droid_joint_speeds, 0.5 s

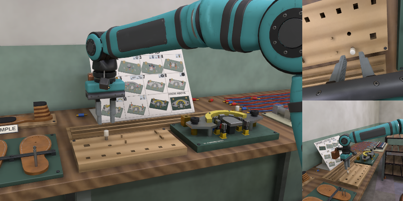R joints 33 14 88 0 78 22, 683 -397 68, 0 0 -100, 82 57 0, 30. Base. Camera 348 402 379, 22 -93 -28, -97 -24 2

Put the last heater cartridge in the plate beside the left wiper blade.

[0.00, 0.01, 0.10, 0.00, -0.11, 0.00, 0.73, 0.000, 0.000, 0.000]
